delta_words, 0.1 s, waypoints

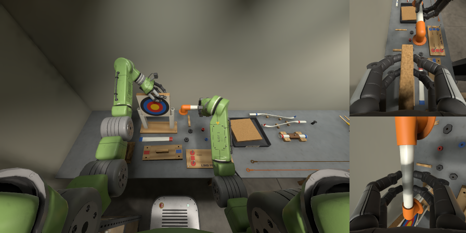R 171 533 490, -1 74 67, 0 67 -74, 18, tips 18 -17 146, 18 17 145, -18 17 145, -18 -17 146. L -74 490 540, 66 75 0, 0 1 -100, 17, tips 18 15 146, 18 -18 146, -18 -18 146, -18 15 145. Base. Head 0 52. Camera 845, 0 79 62, 100 0 0

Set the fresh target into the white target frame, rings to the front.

R left 1 up 1 tipaway 0 close 14t500537477i500451462m500451461r500551460 L down 29 ccw 1 close 14t500469482i500545469m500543472r500460475 B500500500 E501499
